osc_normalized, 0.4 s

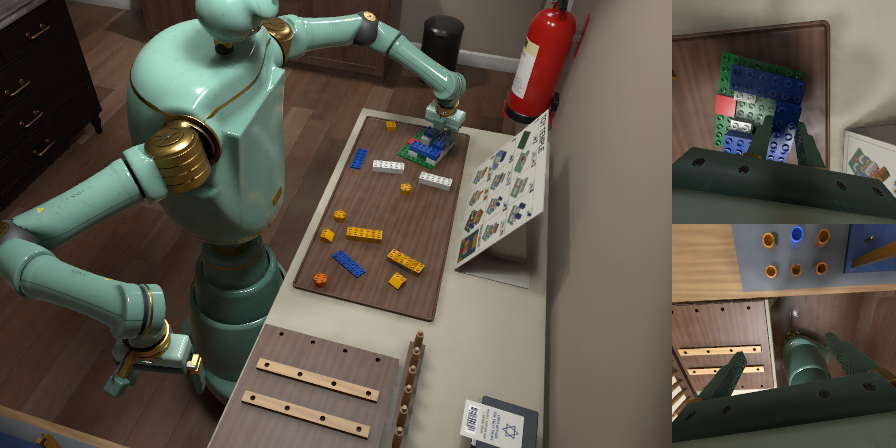R 158 -562 225, 0 0 -100, -99 -17 0, 110. L 512 491 68, 5 13 -99, 94 -33 0, 31. Base. Camera 546 -927 1091, -18 68 -72, 96 28 2

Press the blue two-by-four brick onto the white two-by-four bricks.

[0.000, 0.000, 0.000, 0.000, 0.000, 0.000, -1.00, 0.003, -0.006, -0.031, 0.000, 0.000, 0.000, 1.00, 0.000, 0.000, 0.000]
